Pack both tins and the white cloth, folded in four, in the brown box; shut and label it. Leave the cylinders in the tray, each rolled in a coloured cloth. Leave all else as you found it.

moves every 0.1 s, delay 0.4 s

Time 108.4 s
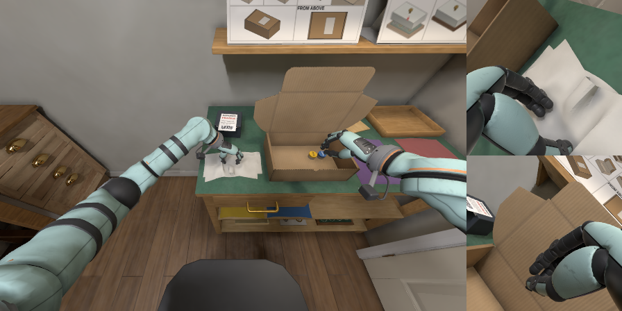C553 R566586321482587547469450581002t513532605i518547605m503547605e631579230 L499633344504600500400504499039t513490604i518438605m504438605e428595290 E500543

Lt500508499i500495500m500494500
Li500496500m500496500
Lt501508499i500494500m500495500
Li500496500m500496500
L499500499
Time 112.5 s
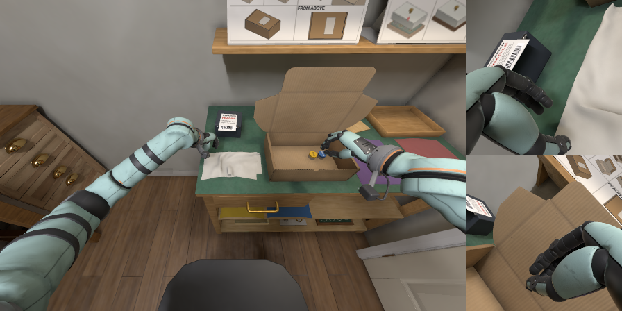C553 R566586320483587547469450581002t513532605i518547605m503547605e631579230 L478622350502600502456503410038t513486604i518435605m504434605e411597282 E500543

L494508504500487500500t500496500i500502500
L495511504500488500500t500491498i500506499m500503499
L497514503500490500500t500499500i500501500m500501500
L497515502500493500500t500502500
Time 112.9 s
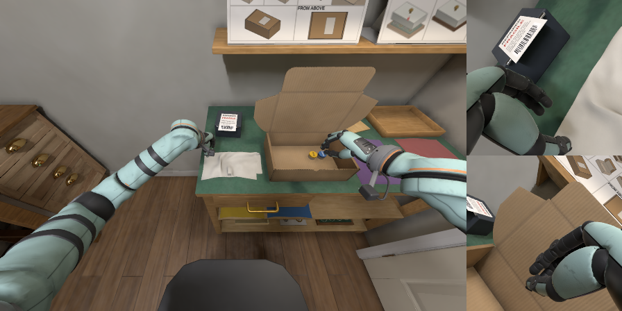C553 R566586320483587547469450581002t513532605i518547605m503547605e631579230 L476624352501600502477502403035t513484604i518437605m504436605e414599282 E500543

L498512501500496500500
L499508499
L499504499
hold
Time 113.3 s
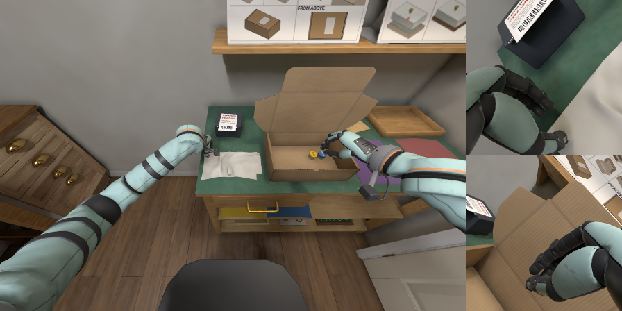C553 R566586320483587547469450581002t513532605i518547605m503547605e631579230 L474631354501600502492502400030t513481604i518439605m504438605e417602281 E500543

hold
hold
hold
L499500499
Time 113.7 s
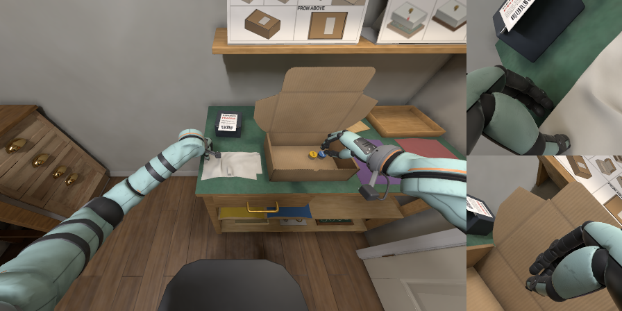C553 R566586321483587547469450581002t513532605i518547605m503547605e631579230 L474633354501600502493502400033t513483604i518438605m504437605e417602280 E500543

hold
Lt500501501
L499501499
hold
Lt500499500
L499501499t500494499i500503500m500502500
Lt500497500i500502500
L499500499i500501500m500501500
Lt500491498i500504499m500502499
Lt500499500i500500501m500501500
Lt500493499i500503500m500502500
Lt500501501i500500501m500501501
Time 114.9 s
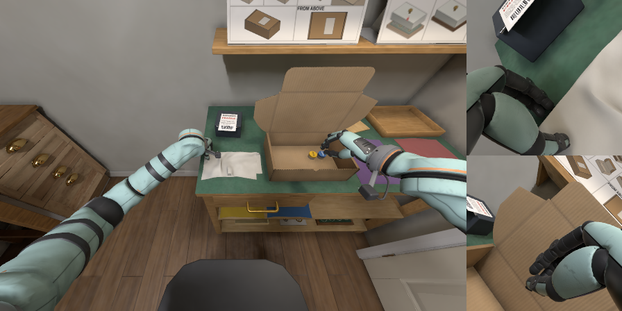C553 R566586321482587547469450581002t513532605i518547605m503547605e631579231 L474633354501600501493501400030t513482605i518440605m504439605e417602280 E500543

L499501499t500498500i500503499
Lt501492498i500506498m500502499
Lt501486496i500510497m500505498
L499500500t501485496i500509498
hold
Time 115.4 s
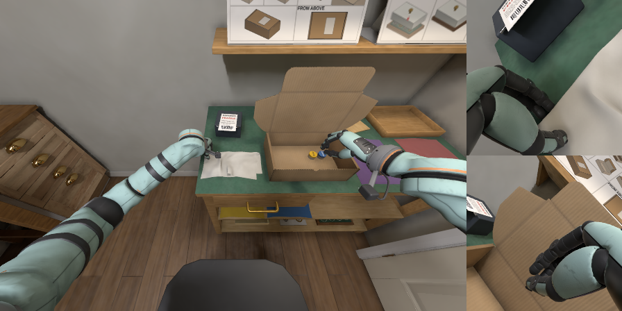C553 R566586321483587547469450581002t513532605i518547605m503547605e631579231 L474633354501600502493502400024t513478604i518442605m504441605e417602280 E500543

L500499499t501493498i500504499m500503500
L500500499i499505499m500503500
L499500499t500495499m500504500
Lt500496499
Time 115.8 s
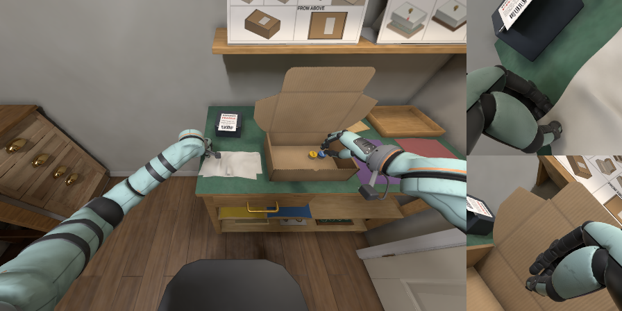C553 R566586321483587546469450581002t513532605i518547605m503547605e631579230 L474634354501600501493502400006t514467601i518451603m504445604e417602280 E500543

Lt500498500i500503500
L499501499t499501501i500502500m500502500
Lt499503501i500501500
Lt499499500i500502499m500503499
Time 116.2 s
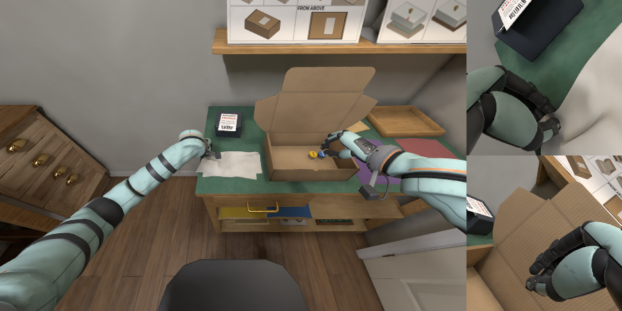C553 R566586321482587547469450581002t513532605i518547605m503547605e631579230 L474634354501600502493502400003t514464601i517451604m503446604e417603280 E500543

Lt500499500
Lt500495498i500505498m500504499
Lt500492498i500507498m500505499
Lt500492497
hold
Lt500492497i499507498m501506499
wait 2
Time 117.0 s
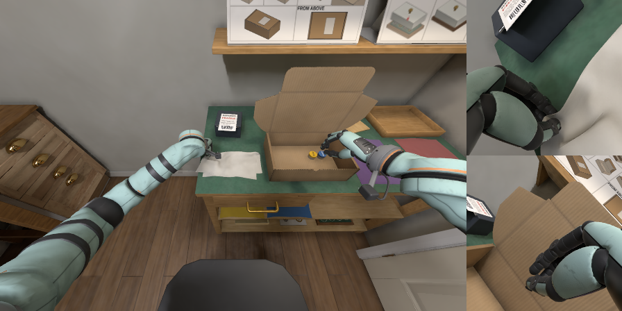C553 R566586321482587547469450581002t513532605i518547605m503547605e631579231 L474634354501600502493502400003t514465602i518452604m503446605e417603280 E500543

L499501498t500491497i500507497m500506498
hold
Li500508497
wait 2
L497498500499500501500
L496496500498500501500
L493496502497500501500
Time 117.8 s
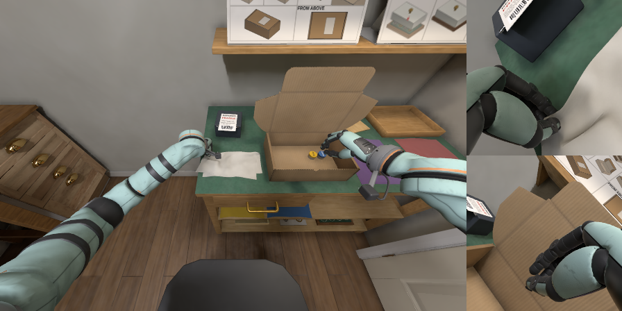C553 R566586321482587547469450581002t513532605i518547605m503547605e631579230 L474633354501600502493502400002t514464602i518453605m503447605e417603280 E500543

L491496504496499500500m500504499
L489496504496499500500t501491497
L488497505496499500500t501490496
L488498505495499500500
L489499504495499500500i499510496m501504498
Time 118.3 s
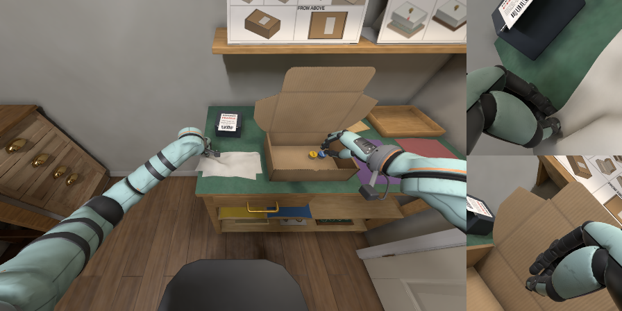C553 R566586320483587547469450581002t513532605i518547605m503547605e631579230 L472633355500600498493498400000t514464602i518453605m503450604e417601281 E500543

L489499504496499501500
L490498504497499501500
L492498503498499500500
L494499502498499500500t501490496
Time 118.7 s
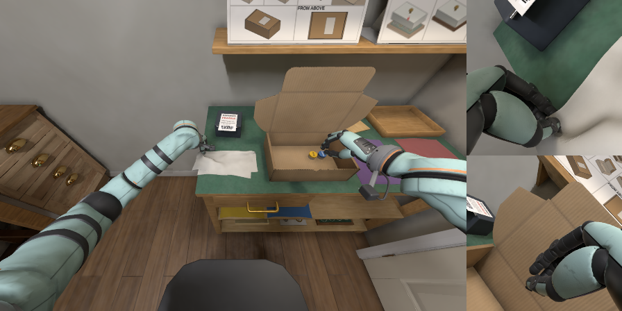C553 R566586320483587547469450581002t513532605i518547605m503547605e631579230 L468632357500600491494491401000t514464603i518452605m503451605e417599283 E500543

hold
hold
hold
L499498499
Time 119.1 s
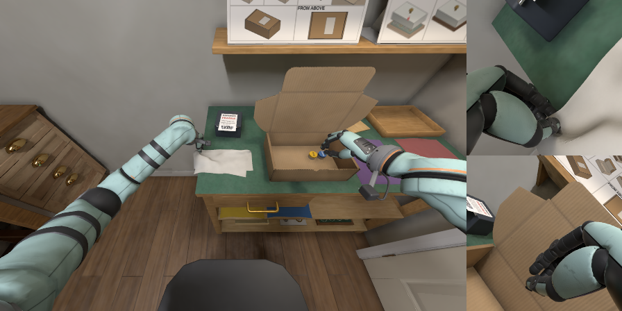C553 R566586320483587547469450581002t513532605i518547605m503547605e631579230 L464632359499599486496486401000t514464603i517452605m504451604e416597284 E500543

hold
Lt501491497i500509497m500503499
L499498501502500500500t500497499i500505498m500502499
L499497502503500500500t499509501i501495500m500496500
L499497503504500500500t499513502i501492501m500493501
L500495502505501499500i501492501m500494501
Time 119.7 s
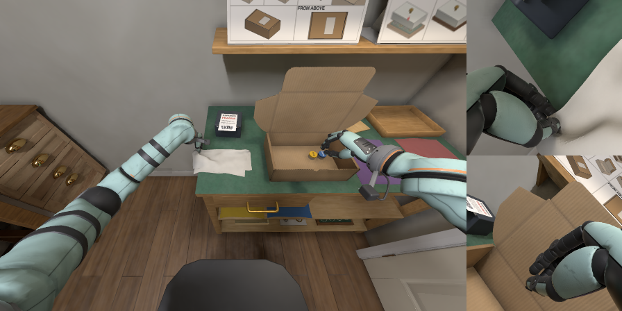C553 R566586320483587547469450581002t513532605i518547605m503547605e631579230 L463632359499599486496486401000t513464603i517452605m504451605e416597284 E500543

L500490501505501499500t500514501i500490501m500491501
L500486498505503500500t500506500i500496500m500496500
L501484494504508500500t500506500i500494500m500495500
L501482491502513499500t500499500i500500499m500500499
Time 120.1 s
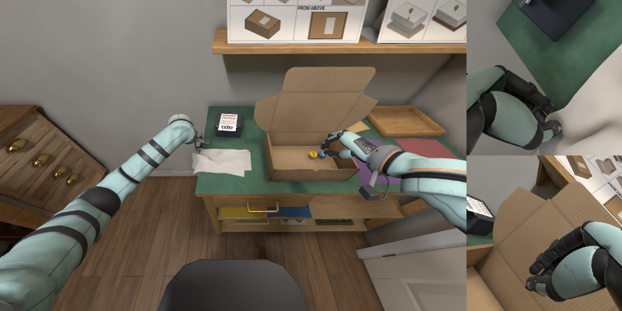C553 R566586320483587547469450581002t513532605i518547605m503547605e631579230 L463632360499600491496491401013t513472604i518448605m504446605e416597284 E500543

L502481490501515499500t500499500m500501500
L502481490501515500500t500497500i500502500m500501500
L502482490501515500500t500492499i500504500m500502500
L502485492501512499500t500497500m500504500
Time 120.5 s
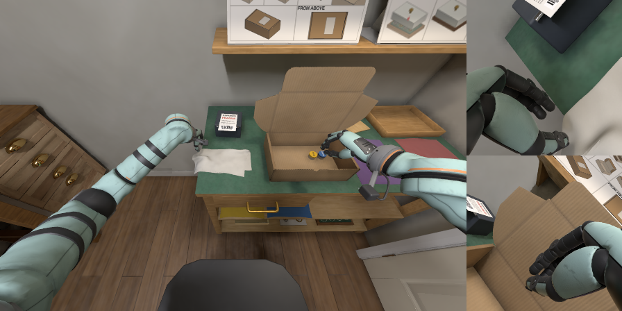C553 R566586320482587547469450581002t513532605i518547605m503547605e631579230 L464626359499600497487497401028t513481604i518441606m504440605e412596283 E500543

L501489494501509499500t500497500i500501500m500502500
L500493495500505500500t501493498i500504499m500504499
L500496497500502500500t500499500i500501500m500501500
Lt500495498i500504499m500502499
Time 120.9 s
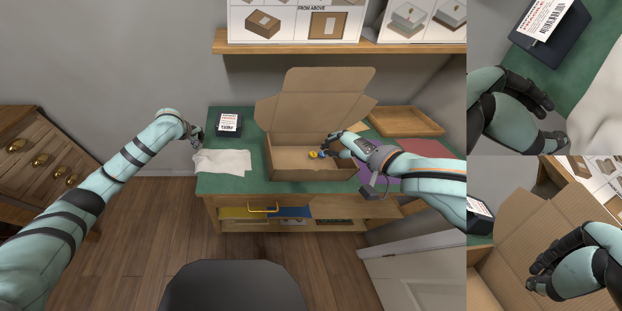C553 R566586320483587547469450581002t513532605i518547605m503547605e631579230 L465618355499600499465499406022t513477604i518443605m504442605e407593282 E500543

Lt499504501i500499501m500500501
L499499499
R496500499 L497499498500502499500t500506502i500497501m500498501
R490503500499501500500 L495499497502504497500t500504501
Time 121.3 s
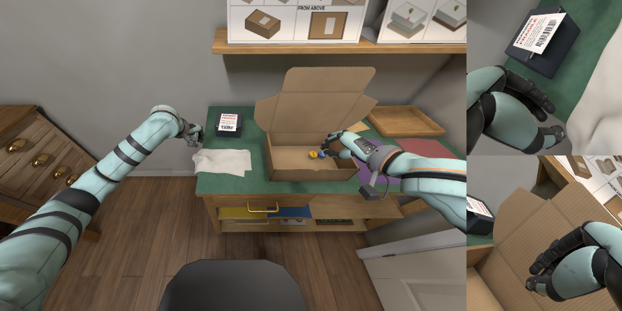C553 R566586320483587547469450581002t513532605i518547605m503547605e631579230 L466616354499600500459500409013t513472603i518447604m504445605e406593282 E500543

R483505501497501499500 L492499496504507496500t500504500i500496500m500496500
R476508502495501499500 L488499495506510495500i500497500
R474510503495502499500e479531533 L486498494507512494500t500504500i500496500m500496500
R473510503495502498500e468545532 L485499494506512494500i500497500
R472510502495502498500e470532532 L486499494506512494500t500504500i500496500m500496500
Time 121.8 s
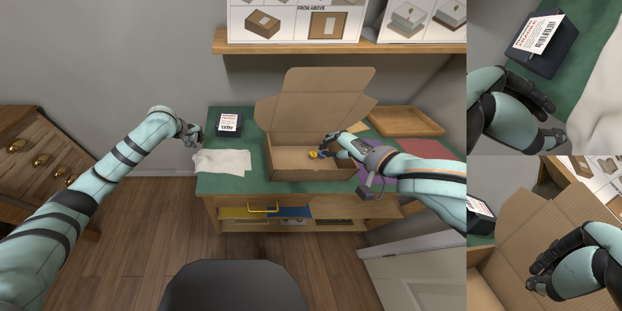C553 R563587321483587545470451582002t513532605i518547605m503547605e630581235 L464616354502600502455503411021t513477605i518444605m504444606e403594279 E500543

R472509502495502498500e477517531 L486499494507512494500t500504500
R473510502495501498500e478512530 L487499494507512493500t500504500i500496500m500497500
R473510503495501499500 L487499494507513493500t500504500i500497500m500497500
R474510503495502499500 L486500494506513494500t500504500i500496500m500496500
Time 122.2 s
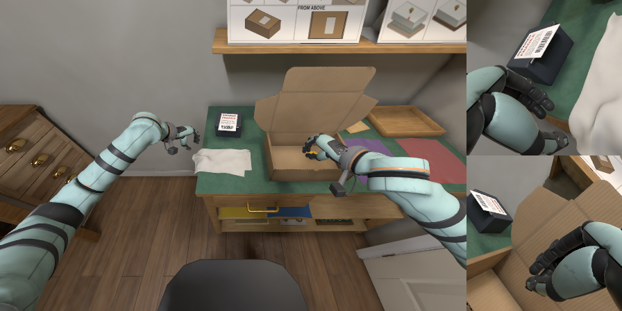C553 R552592322486591539471459586002t513532605i518547605m503547605e619595249 L459616352512599510441515421028t512481605i518440605m504440606e397596272 E500543

R474510503495502498500 L486499494506512494500t500504500i500497500
R474511503495502498500 L487499494507512494500t500504500i500496500m500496500
R475512503495502499500 L488501495507511493500t500504500i500496500m500497500
R477513503495502499500 L489503495505511492500t501504500i500496500m500496500
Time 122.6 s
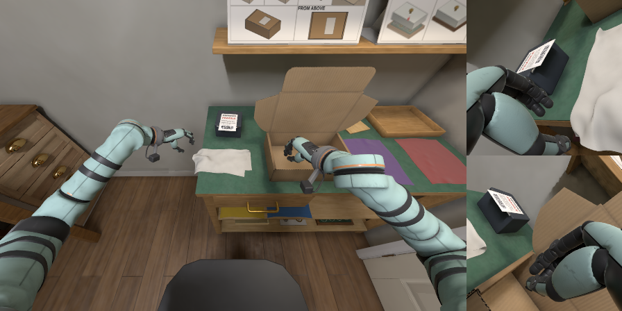C553 R540598324489594532472466590002t513532605i518547605m503547605e609600261 L454616350524596517429529436037t512485605i518436606m504436606e392597265 E500543

R478514503494502499500 L490504495505510491500t501504500i500496500m500496500
R479516503494502499500 L492505495505510490500t500504500i500496500m500496500
R480517504494502499500 L492506496504510489500t500504500m500496500
R481517504494502499500 L492507496504509489500t500504500i500496500m500496500
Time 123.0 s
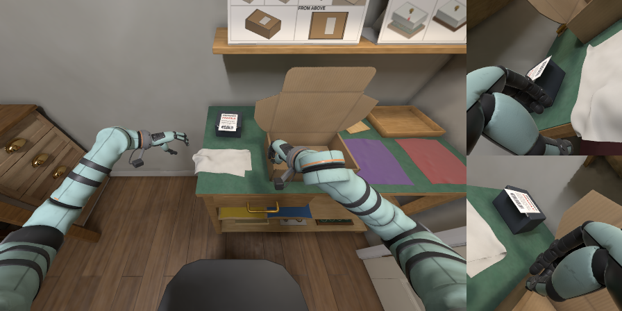C553 R529604325493597525474474593002t513532605i518547605m503547605e597604269 L448617348537590521423543453045t512490605i518431606m503432606e392600261 E500543

R481516504494502499500 L493507496504509489500t500504500m500496500
R482517504495502499500 L493506496504509489500t500505500i500495500m500495500
R482517504495502499500 L493506496504509489500
R484517503495502499500 L493508496504509489500t500504500i500496500m500497500
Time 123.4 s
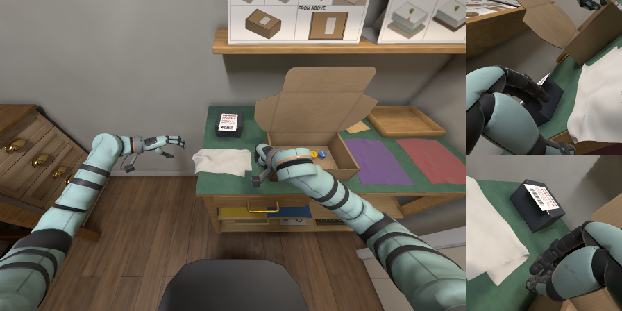C553 R520612327496599516477484596002t513532605i518547605m503547605e587607273 L445619346555581520425558468054t513494605i518427606m503427606e396604260 E500543

R487519502496502499500 L495509497503509489500e518499519
R492520501497501500500 L497510498503508489500e521498523
R496520500498500500500 L499510499502506489500e521494525
R499517500499500500500 L500509499501505491500e519490526
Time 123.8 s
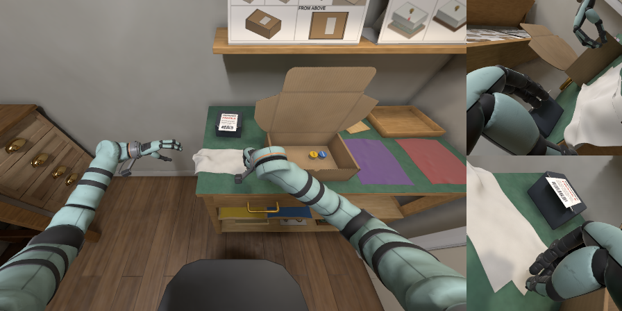C553 R511620329498600507480493598002t513532605i518547605m503547605e578609275 L442623344571569517433572482064t513499605i518422606m503422606e401605265 E500543

R501513499499500500500 L501506499501504494500e515487524
R501507499 L502503499500503497500e510490518
R500502499
L501498498500500500500
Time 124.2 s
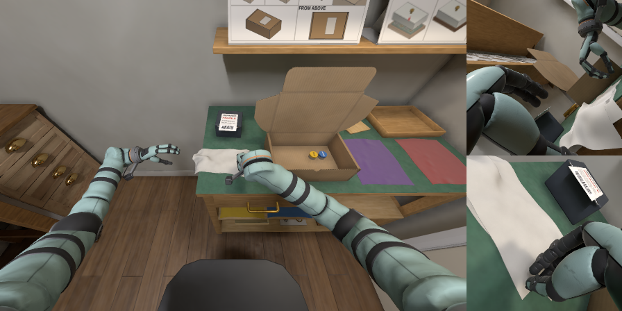C553 R508630330500600503481497598002t513532605i518547605m503547605e577610274 L440628344583554511446584492067t513501605i518421606m503421606e410603274 E500543

hold
hold
L501498499
R502499499
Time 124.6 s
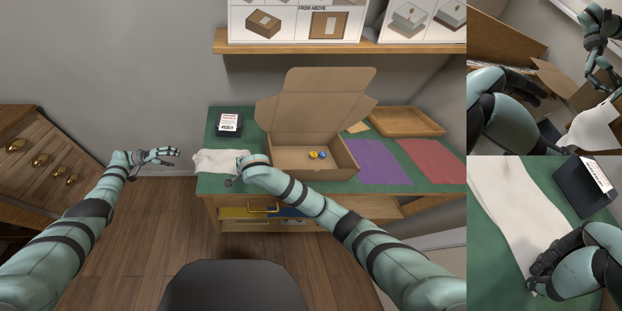C553 R508633329500600502482498598002t513532605i518547605m503547605e577610274 L440629344586550509450587495067t513501605i518421606m503421606e412601278 E500543

R503499499
hold
hold
hold
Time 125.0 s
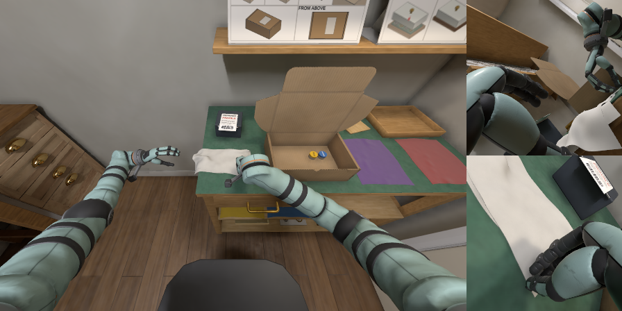C553 R508633330500600502481498598002t513532605i518547605m503547605e577610274 L440629344586550509450587495067t513501605i518421606m503421606e412601278 E500543

hold
R501499500
R501500500
hold
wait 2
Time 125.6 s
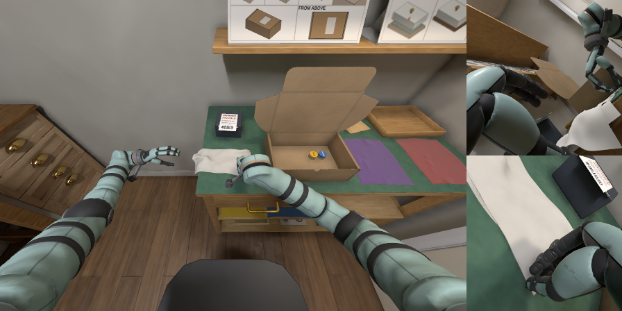C553 R508633329500600502481498598002t513532605i518547605m503547605e577610273 L440629344586550509450587495067t513501605i518421606m503421606e412601278 E500543

R502500500
R504500501
R506500503t499500500
R506500504
R507500504t497500500
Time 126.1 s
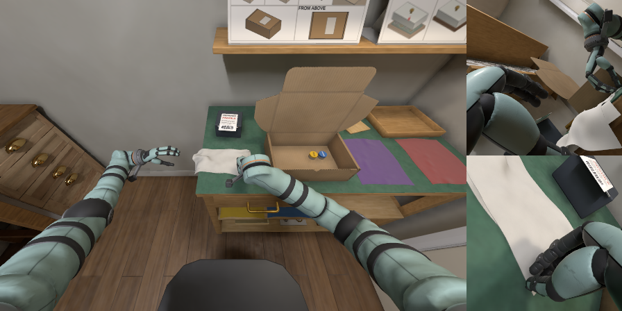C553 R509633330500600502481498598002t513532605i518547605m503546605e578610274 L440629344586550509450587495067t513501605i518421606m503421606e412601278 E500543

R507500504
R507501503
R507501503t497500499
R507500504t496500499
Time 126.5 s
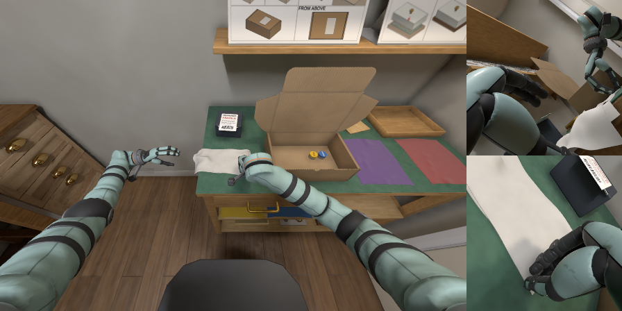C553 R511633332499600502481498598002t514532605i518547605m503546605e579610274 L440629344586550509450587495067t513501605i518421606m503421606e412601278 E500543

R507500504
R507500503
R507500503t500500501
R507500503t502500500
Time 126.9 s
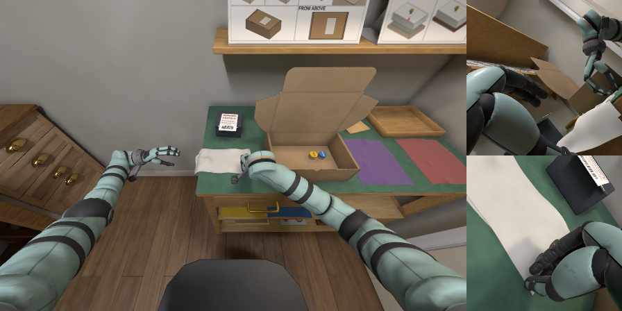C553 R513633333499600502481498598001t512532604i518546605m503546605e581609274 L440629344586550509450587495067t513501605i518421606m503421606e412601278 E500543

R507500504t502504499i500498500m500499500
R506501503t501508498i500496499m500498500
Rt500506498i500497499
R502500500t500504499
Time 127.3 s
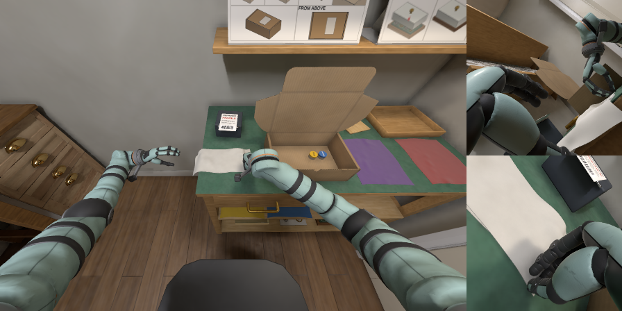C553 R515633335499600502481498598001t512532605i518545605m503546605e583608274 L440629344586550509450587495067t513501605i518421606m503421606e412601278 E500543

Rt500501500
R501500499t500499500i499500500
Ri500501500m500501500
R501494499t500499500
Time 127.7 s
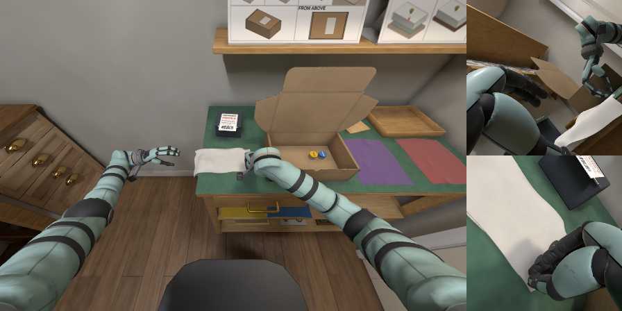C553 R516633336500600502481498598000t513535604i518543604m504544604e583608274 L440629344586550509450587495067t513501605i518421606m503421606e412601278 E500543

R501484498t500499501i500501501
R504473495501499500500t500498501i500502501m500502501
R509464491504498501500
R513460487506497502500
R518460485507497502500m500501500
R521462484508496502500
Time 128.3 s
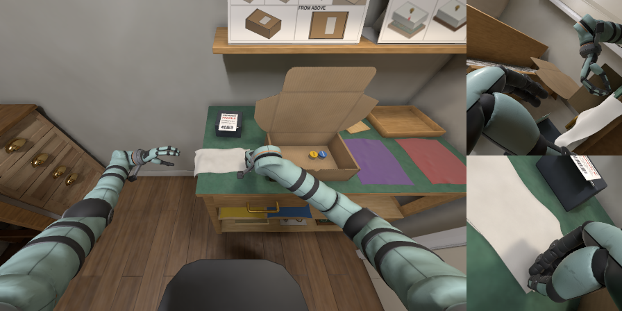C553 R517629335500600502481498598000t512534604i518545605m504545604e584607275 L440629344586550509450587495067t513501605i518421606m503421606e412601278 E500543

R524465484509496502500e529489491
R528469485509495502500e534488486
R533473487509495502500
R538477490509495503500
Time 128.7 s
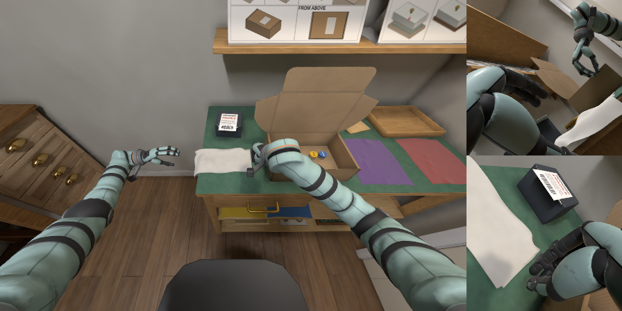C553 R523612330496599512477488597001t512533604i518546605m504546605e592604273 L440629344586550509450587495067t513501605i518421606m503421606e412601278 E500543

R541481491509495503500
R542482492509495503500
R542482492509495504500
R541483493509495504500e526488450
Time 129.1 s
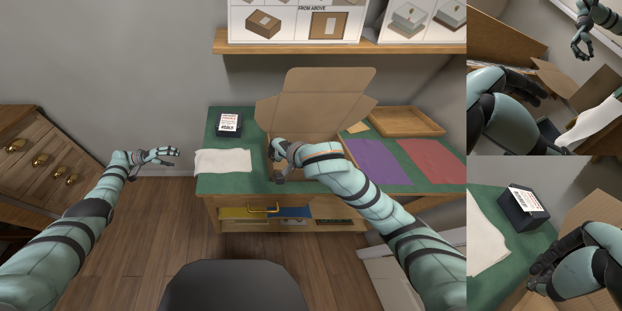C553 R536599325491596525471473592001t512533604i518546605m504546605e608599264 L440629344586550509450587495067t513501605i518421606m503421606e412601278 E500543

R538485493509495503500e518491453
R532487494507496502500e511492462
R524489496505497501500
R515493498504499501500
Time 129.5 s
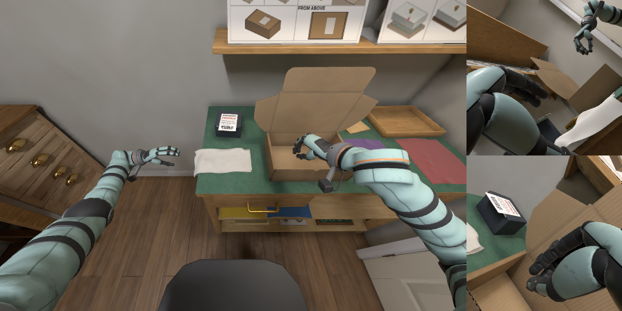C553 R554591322483591537466460585001t512533604i518546605m503547605e623593243 L440629344586550509450587495067t513501605i518421606m503421606e412601278 E500543

R507497499
R502499499
hold
hold
